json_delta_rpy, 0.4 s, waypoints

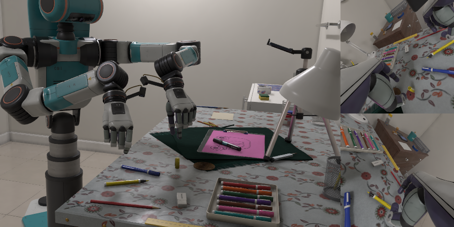R 704 -23 837, 0 0 -100, 97 -25 0, 10, tips 18 27 104, 18 68 106, 6 36 86, -8 31 78, -18 32 70. L 656 172 859, 0 0 -100, -99 11 0, 14, tips 15 -24 122, 15 -71 123, 6 -36 87, -9 -31 78, -18 -32 70. Camera 1582 -412 1167, -83 50 -22, 51 86 4

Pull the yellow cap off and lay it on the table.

{"right": {"position": {"x": -1.0, "y": 1.2, "z": 0.0}, "grip": 0.10, "thumb": {"thumb_x": 0.1, "thumb_y": -0.7, "thumb_z": 0.3}, "index": {"index_x": -0.1, "index_y": 0.1, "index_z": -0.4}, "middle": {"middle_x": -0.4, "middle_y": -0.4, "middle_z": -0.2}, "ring": {"ring_x": 0.0, "ring_y": -0.3, "ring_z": -1.3}, "little": {"little_x": 0.4, "little_y": 0.2, "little_z": 0.6}}, "left": {"position": {"x": -1.5, "y": 0.9, "z": 0.0}, "grip": 0.16, "thumb": {"thumb_x": 0.1, "thumb_y": 0.0, "thumb_z": 0.0}, "index": {"index_x": -0.1, "index_y": 0.1, "index_z": 0.0}, "middle": {"middle_x": -0.1, "middle_y": 0.3, "middle_z": -0.7}, "ring": {"ring_x": 0.0, "ring_y": 0.1, "ring_z": -0.6}, "little": {"little_x": 0.2, "little_y": 0.0, "little_z": 0.7}}}
